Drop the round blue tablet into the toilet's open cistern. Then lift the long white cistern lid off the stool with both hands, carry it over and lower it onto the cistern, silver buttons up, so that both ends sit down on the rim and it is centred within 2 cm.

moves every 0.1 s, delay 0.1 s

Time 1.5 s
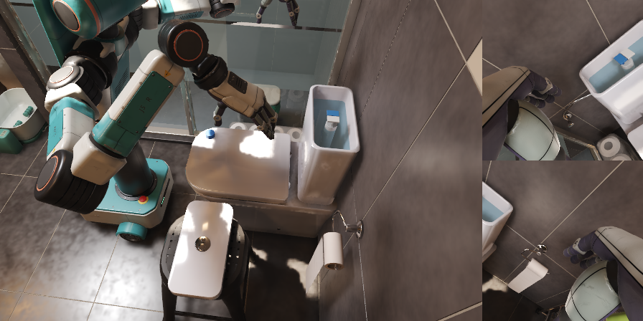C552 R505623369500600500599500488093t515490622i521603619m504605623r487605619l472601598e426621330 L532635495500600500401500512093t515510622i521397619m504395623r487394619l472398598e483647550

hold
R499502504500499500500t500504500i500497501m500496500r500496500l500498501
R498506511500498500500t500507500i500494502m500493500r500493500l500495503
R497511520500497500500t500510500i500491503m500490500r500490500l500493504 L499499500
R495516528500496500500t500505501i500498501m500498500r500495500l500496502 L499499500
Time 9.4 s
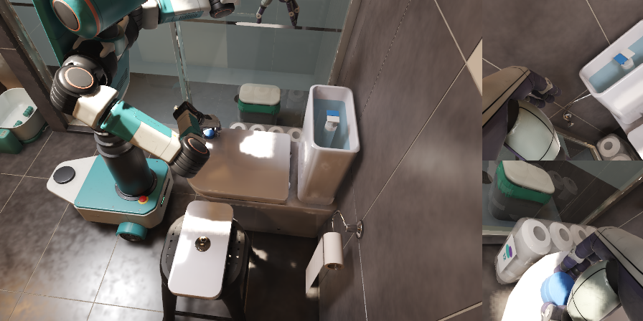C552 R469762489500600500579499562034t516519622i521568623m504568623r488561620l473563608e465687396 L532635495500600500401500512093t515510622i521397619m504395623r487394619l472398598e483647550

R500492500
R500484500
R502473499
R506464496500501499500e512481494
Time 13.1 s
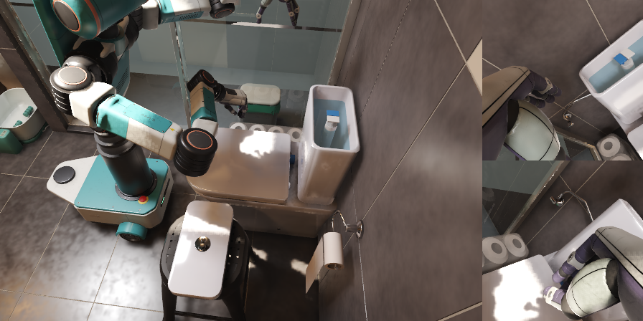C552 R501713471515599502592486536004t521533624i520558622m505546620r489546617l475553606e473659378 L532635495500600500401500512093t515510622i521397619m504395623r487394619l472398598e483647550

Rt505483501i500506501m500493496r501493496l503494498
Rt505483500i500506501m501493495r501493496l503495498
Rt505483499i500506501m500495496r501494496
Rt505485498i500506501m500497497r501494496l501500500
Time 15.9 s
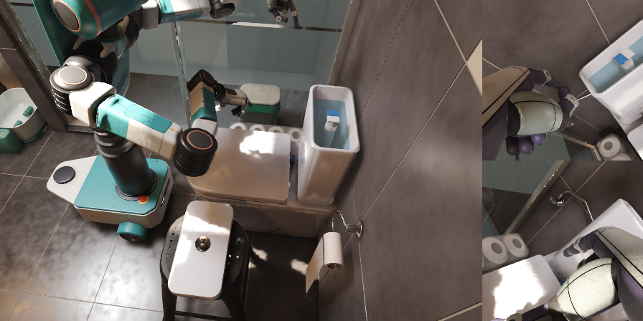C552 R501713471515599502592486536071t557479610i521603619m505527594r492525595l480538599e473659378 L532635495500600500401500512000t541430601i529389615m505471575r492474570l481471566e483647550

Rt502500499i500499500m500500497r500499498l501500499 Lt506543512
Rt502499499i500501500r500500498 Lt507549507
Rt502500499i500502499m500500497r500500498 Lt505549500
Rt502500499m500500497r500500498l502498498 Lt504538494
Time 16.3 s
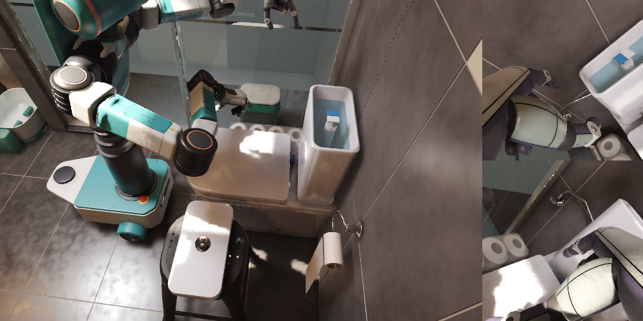C552 R501713471515599502592486536071t559479610i521603619m505527590r492524592l480538598e473659378 L532635495500600500401500512033t547478621i529390615m505471574r492474570l481471566e483647550

Rt502500499m500500497r500500498 Lt502527492
Rt502500499i500497501m500500497r500500498
Rm500500497r500500497l501499498
Rt502500499m500500497
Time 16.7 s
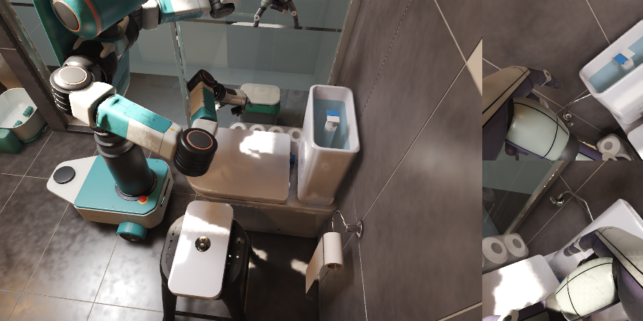C552 R501713471515599502592486536071t562479609i521603619m505527587r492524589l481537597e473659378 L532635495500600500401500512073t551518614i529390615m505471574r492474569l481471566e483647550

Rm500500497r500500497l501499498
Rt502500499m500500497r500500497l502498498
Rt502500499m500500497l502498497
Rm500500497r500500497 L499499500
Rt502500499m500500497r500500497l501498498
Rr500500497l501498498
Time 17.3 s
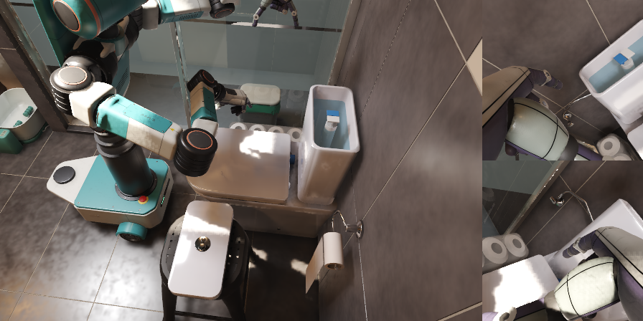C552 R501713471515599502592486536069t565480607i521601620m505527580r492524582l482534593e473659378 L532635495500600500401500512075t551520613i529390615m505471574r492474569l481471566e483647550

Rt502501499m500501498r500500497l501498498
Rt502501499m500501498r500500497
Rt505501497i500503499m500501495r500501494l502498496
R501502498500500501500t509502496m500501496r500501494l502498496 L502503493e500498500
R504504496500501501500t508502496r500501494l502498496 L505509484e501496499
R508507493501501502500t507502496r500502494l501498495 L508518474e502494498
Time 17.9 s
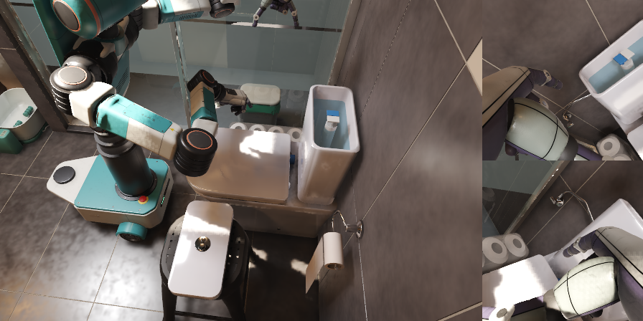C552 R501713471514599502592486536069t571481604i521603619m505528575r492524575l482531589e473659378 L532636494500600500401500512075t551520613i529390615m505471574r492474569l481471566e483646550

R511510491501501503500t508502495 L510526466e503492497
R514513488501502504500t508501495r500501497l501499496 L511532464e503491497
R517516486501503505500t507501495l502499495 L511535467e504499493
R520519484501503505500t505501496l502499495 L510540472e504512489
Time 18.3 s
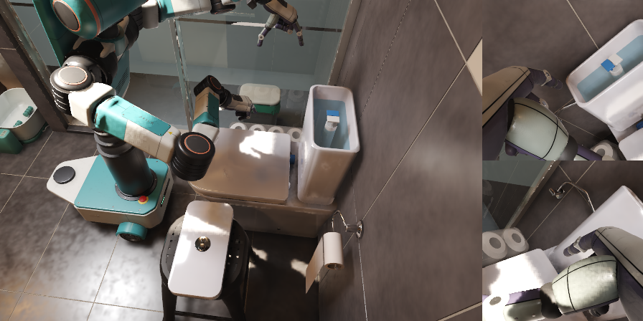C552 R505718467510599503593490534067t582484598i521604619m505529574r492526569l483529584e472660375 L536647481500600501401500512075t551520613i529390615m505471574r492474569l481471566e484643548

R522521482501503506500l501499495 L508544477499501501500
R523522482501503506500l501499495 L506546483498503502500
R524522483501503506500l501499495 L505548489498504503500
R524523484502503506500l501500495 L504549494498505504500
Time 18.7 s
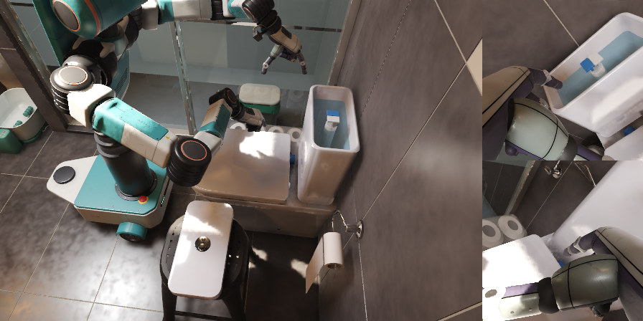C552 R515727460501600504596498530066t587485594i521604619m505529574r492526568l483528579e469662372 L540666470498600499401498514075t551520613i529390615m505471574r492474569l481471566e485650544

R524523484502504505500l501500495 L503549498498505504500
R524523484501504505500l501500495e502503504 L502550502498505504500
R524523486501503506500l501500495 L502550504498505504500
R524523487501503506500l501500494 L502550506498504505500
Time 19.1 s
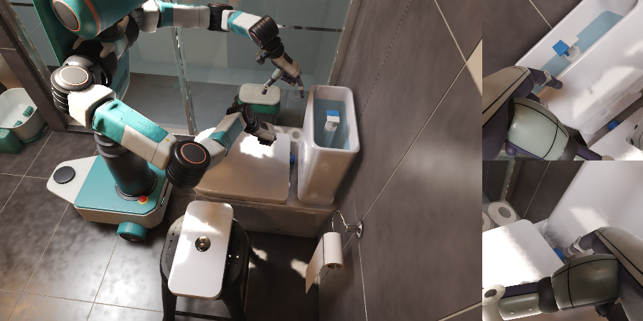C552 R525738453492599506597506524066t587485594i521604619m505529574r492526567l482528574e469664372 L541688469491600497403492522075t551520613i529390615m505471574r492474569l481471566e482661545

R523523488501503506500l501501494 L501549507498504505500
R522523490501503505500l501501495 L501549508498505504500
R521521493501503504500l501501495 L502549508498505504500
R518518495501502503500 L503549508498504504500
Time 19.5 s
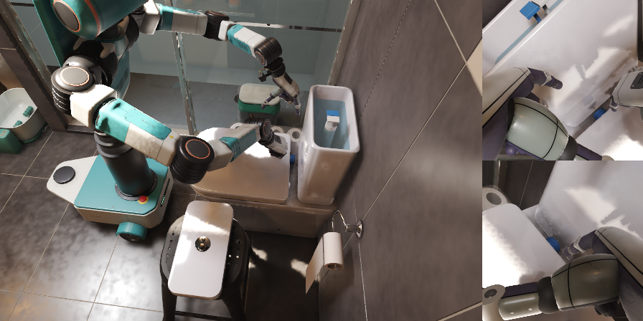C552 R535748448483598508597515520066t587485594i521604619m505529574r492526567l482528568e471667378 L542710472484599495405486529075t551520613i529390615m505471574r492474569l481471566e477670547

R515516497501502502500 L504549508498504504500
R512514499500501501500 L504549507498505504500
R510511501 L505549507499505504500
R508509501 L506546506499504503500
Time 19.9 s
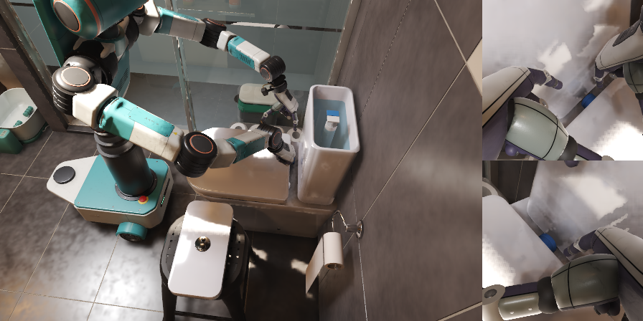C552 R542756446479597510597519518066t587485594i521604619m505529574r492526568l481529565e472671386 L544732475477597494409480536075t551520613i529390615m505471574r492474569l481471566e474678545

R506506501 L507541505499503502500e500509487
R503502501 L506535505
L506527504
L504520502
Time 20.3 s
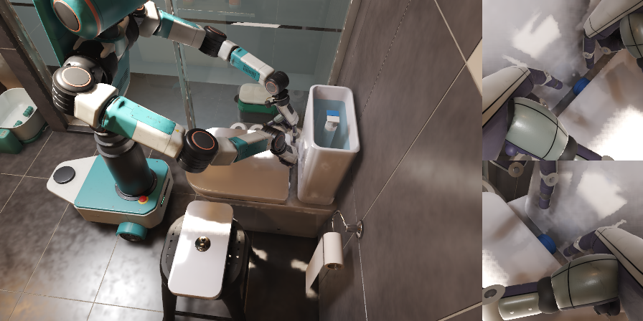C552 R545759447479597510597519518066t587485594i521604619m505529574r492526568l481529565e472673391 L546751478472596494412477541075t551520613i528390615m505471574r492474569l481471566e474683539

L503513502
L502507501
hold
L500500500
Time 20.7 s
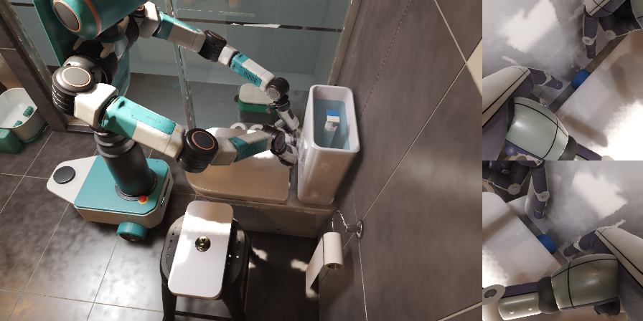C552 R545759447479597510597519518066t587485594i521604619m505529574r492526568l481529565e472673391 L548757478473596494412477541075t551520613i529390615m505471574r492474569l481471566e474685535

hold
hold
R500501500499500500500 L500500499500499501500
R500503500498499501500 L500502499500499502500
R501506500496497501500 L501505498500498504500
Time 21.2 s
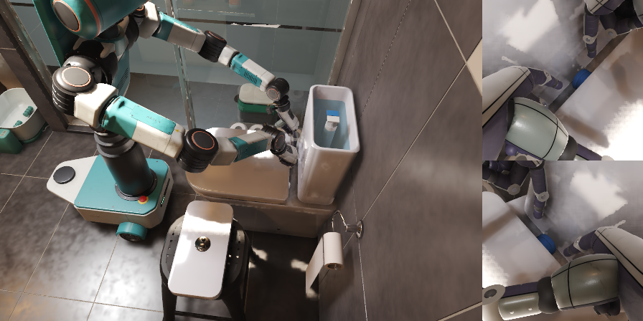C552 R545759447479597509597519518066t587485594i521604619m505529574r492526568l481529565e472673391 L548758478472596494411477540075t551520613i528390615m505471574r492474569l481471566e474685535

R501508500494496501500 L501508498500496505500
R501510500495497501500 L500509498501496504500
R501510500497498501500 L500510498501498503500
R500510500 L500510499
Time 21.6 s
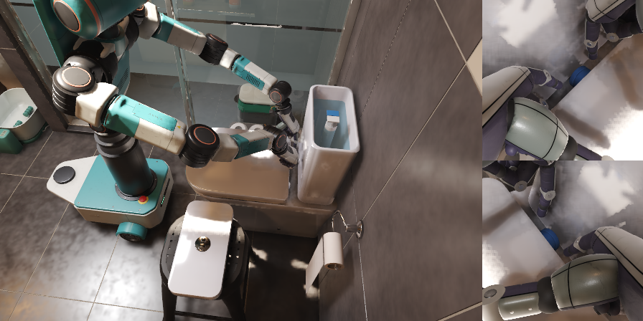C552 R545762446477597502595522521066t587485594i521604619m505529574r492526568l481529565e473674397 L548761477467594493411471536075t551520613i529390615m505471574r492474569l481471566e475685530

R500509500499500500500 L500509499
R500508500 L500508500
R500507501 L500506499
R500505500 L500504499
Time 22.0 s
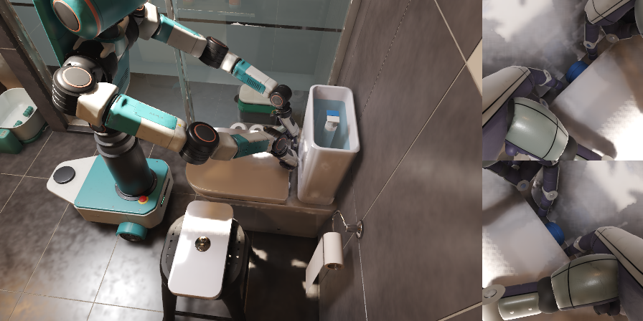C552 R545767446477597500595523521066t587485594i521604619m505529574r492526568l481529565e472677401 L548765477465593493412470535075t551520613i529390615m505471574r492474569l481471566e475687527

R500502500 L500503500
hold
hold
R500500500
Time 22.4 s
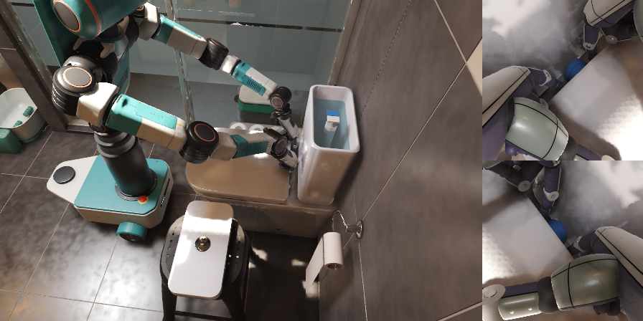C552 R545768446477597500595523521066t587485594i521604619m505529574r492526568l481529565e472678402 L548767477465594493412470536075t551520613i529390615m505471574r492474569l481471566e475687525

hold
hold
R500499502 L499499499
R500499503 L499499497
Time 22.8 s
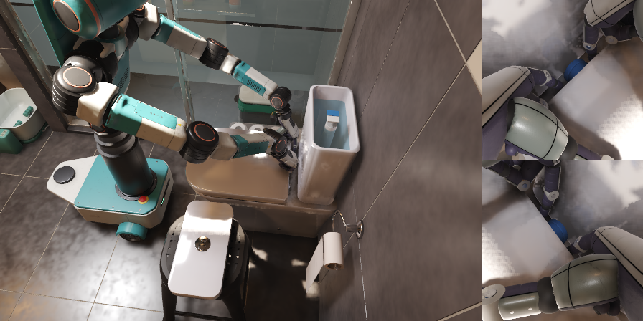C552 R545769446477597500595523521066t587485594i521604619m505529574r492526568l481529565e472678402 L548767477465594493411470535075t551520613i529390615m505471574r492474569l481471566e475687525

R500499504e502497504 L499500496
R500499504e502497504 L499500496
R501499504e500499505 L499499496
R500500503 L499499496
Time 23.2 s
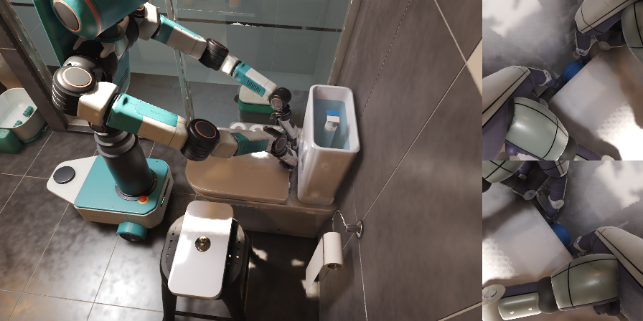C552 R545768448477597500595523521066t587485594i521604619m505529574r492526568l481529565e472677404 L548767475465594493411470535075t551520613i529390615m505471574r492474569l481471566e475687525

R500500503 L499499496
R500499503i500496502 Li501500500
R500499503i501492503 L499500497
Ri502490503 L499499497
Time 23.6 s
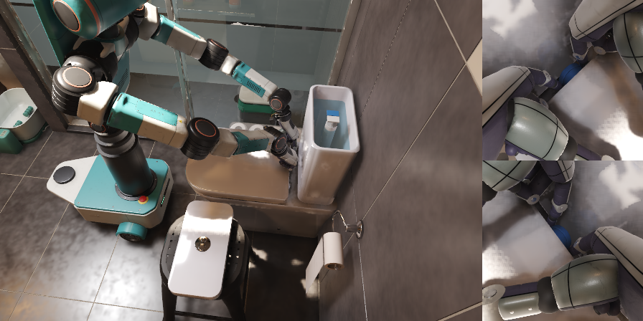C552 R546769449477597500595523521065t587485594i520601620m505529574r492526568l481529565e472677405 L548767474465594493411470535075t551520613i527390616m505471574r492474569l481471566e475687524

R500497502i503493502 L499497498
R500495501i504501500 L500495499
R500493501i505510497 L500493499
R500491501i505513496 L500491499
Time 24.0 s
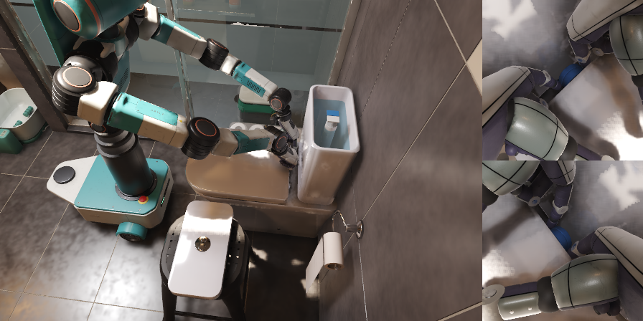C552 R546768449476597500595523521062t587485594i522595622m505529574r492526568l481529565e472677405 L548766474465594493411470535075t551520613i527389615m505471574r492474569l481471566e476687525

R500489502i503514496 L500490499
R500487502i502514495 L500488498
R500486502i500514494 L499486498
R500484502i500510495 L499484498
